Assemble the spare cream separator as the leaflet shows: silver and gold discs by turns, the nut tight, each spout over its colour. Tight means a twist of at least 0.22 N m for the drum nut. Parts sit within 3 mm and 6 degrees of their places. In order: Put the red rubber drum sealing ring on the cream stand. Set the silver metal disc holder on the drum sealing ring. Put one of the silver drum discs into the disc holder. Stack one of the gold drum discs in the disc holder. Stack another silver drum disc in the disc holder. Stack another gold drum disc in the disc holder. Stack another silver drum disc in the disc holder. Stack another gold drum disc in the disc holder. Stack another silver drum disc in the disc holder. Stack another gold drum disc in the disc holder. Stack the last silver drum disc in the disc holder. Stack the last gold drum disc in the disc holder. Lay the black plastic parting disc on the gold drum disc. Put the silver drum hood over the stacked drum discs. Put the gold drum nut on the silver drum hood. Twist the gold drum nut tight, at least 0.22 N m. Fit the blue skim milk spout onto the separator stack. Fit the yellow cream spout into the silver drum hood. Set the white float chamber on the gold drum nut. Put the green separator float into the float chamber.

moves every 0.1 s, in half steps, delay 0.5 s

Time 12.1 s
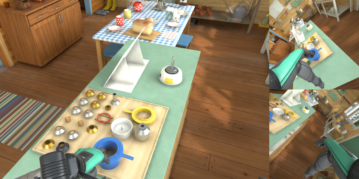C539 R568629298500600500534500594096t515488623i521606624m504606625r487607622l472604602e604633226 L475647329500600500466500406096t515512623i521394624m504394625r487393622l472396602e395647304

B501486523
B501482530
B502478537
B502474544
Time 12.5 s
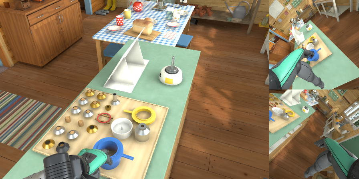C539 R569628298500600500533500594096t515488623i521606624m504606625r487607622l472604602e607633225 L476647328500600500466500406096t515512623i521394624m504394625r487393622l472396602e397647303

B503471550
B503467556
B504463562
B504460567
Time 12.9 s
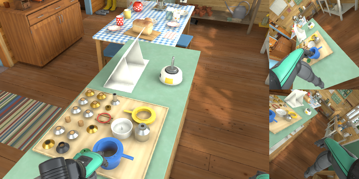C539 R569629302500600500526500596096t515488623i521606624m504606625r487607622l472604602e611633232 L474647326500600500473500404096t515512623i521394624m504394625r487393622l472396602e397647296

B505457571
B505455576
B505453580
B506451582
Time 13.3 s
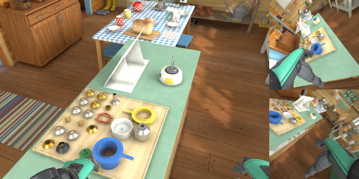C539 R567628310500600500514500599096t515488623i521606624m504606625r487607622l472604602e618633247 L469647322500600500485500401096t515512623i521394624m504394625r487393622l472396602e397647280

B506449585
B506448587
B506447589
B507447589
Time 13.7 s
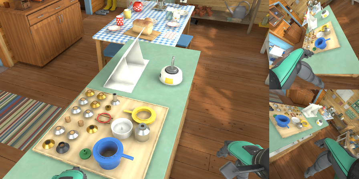C539 R561628324500600500491500600096t515488623i521606624m504606625r487607622l472604602e625633271 L464647312500600500509500400096t515512623i521394624m504394625r487393622l472396602e402647259

B507447590
B507447589
B507447588
B506448586
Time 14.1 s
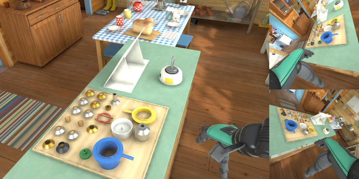C539 R552628336500600500467500594096t515488623i521606624m504606625r487607622l472604602e627633300 L461647302500600500532500405096t515512623i521394624m504394625r487393622l472396602e413647235

B506450585
B506451582
B506453579
B505456575
